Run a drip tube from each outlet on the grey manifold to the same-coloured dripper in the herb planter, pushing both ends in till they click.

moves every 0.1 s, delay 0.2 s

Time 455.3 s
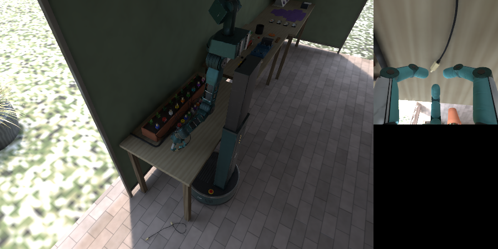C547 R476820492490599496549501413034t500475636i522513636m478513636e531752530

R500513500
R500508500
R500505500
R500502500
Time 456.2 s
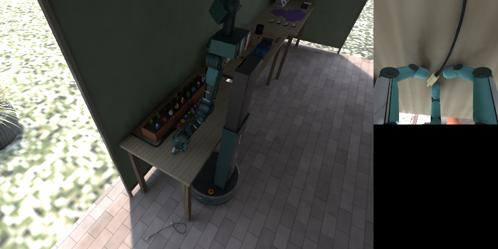C547 R477829493490599496549501413034t500475636i522513636m478513636e530752529

Rt500504500i496498500m504498500
Rt500503500i496498500m504498500
Rt500503500i496498500m504498500
Rt500503500i496498500m504498500
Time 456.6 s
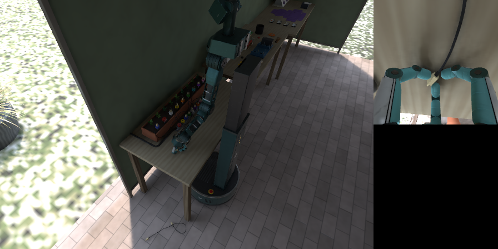C547 R477829493490599496549501413023t500481637i518510636m482510636e530752529

Rt500498500i496497500m504497500
Ri496497500m500500499
Ri495497499m500500499
Ri495497500
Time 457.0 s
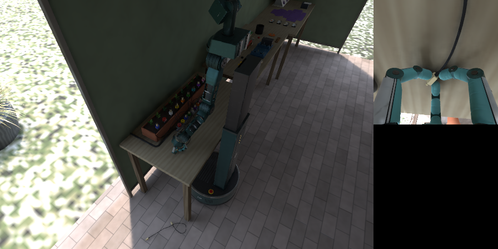C547 R477829493490599496549501413017t500482637i513508637m485508637e530752529

Ri495497500
Rt500509495i491495492m510494493
Rt500516489i484491483m518489485
Rt500518489i482490482m520489484
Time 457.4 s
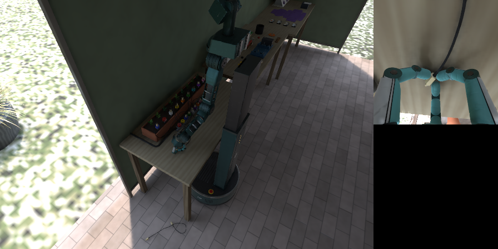C547 R477829493490599496549501413015t500480637i509505637m485509636e530752529

R500498500t500517489i484491485m517490486
R500494500
R500489500t500518489m516491486
R500484500i485491485
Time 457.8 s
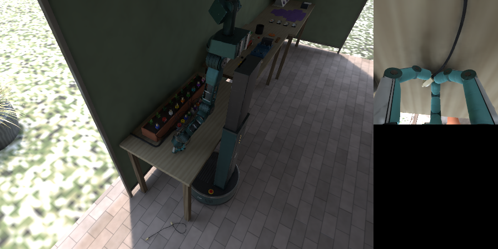C547 R477829493490599496549501413007t500481636i505503634m491505634e530752529

R500480500
R500479500
R500486500t500519488i484491484m517490485
hold
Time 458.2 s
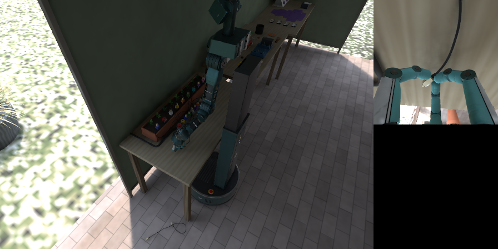C547 R477821493490599495549501413007t500481636i505503634m491505634e531752530

hold
hold
hold
hold
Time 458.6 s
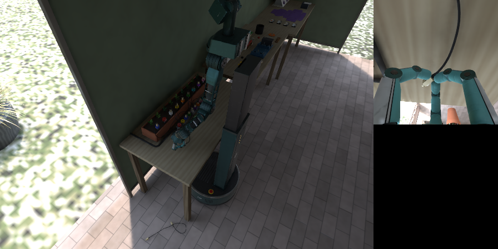C547 R477819493490599496549501413007t500481637i505503635m491505635e532752531

hold
hold
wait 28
R499487503502496498500
R501475507504491496500
